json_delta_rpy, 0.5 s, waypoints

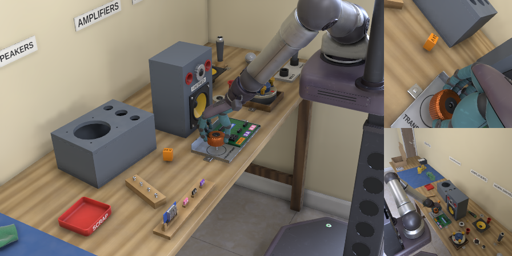R 365 263 853, 0 0 -100, 97 25 0, 48, tips 15 12 125, 21 74 125, 3 76 125, -13 70 122, -28 70 109. Base. Camera -275 1444 1691, 45 -73 -51, -86 -50 -3

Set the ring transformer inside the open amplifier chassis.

{"arm": {"position": {"x": -0.2, "y": 0.1, "z": -29.3}, "grip": 0.35, "thumb": {"thumb_x": 1.1, "thumb_y": 29.9, "thumb_z": -6.1}, "index": {"index_x": -1.3, "index_y": -15.5, "index_z": -3.7}, "middle": {"middle_x": 0.6, "middle_y": -11.6, "middle_z": -2.8}, "ring": {"ring_x": 0.6, "ring_y": -3.8, "ring_z": -1.0}, "little": {"little_x": 0.1, "little_y": 0.5, "little_z": 0.0}}, "base": {"forward": 0.0, "left": 0.1, "turn_left": 0.0}}
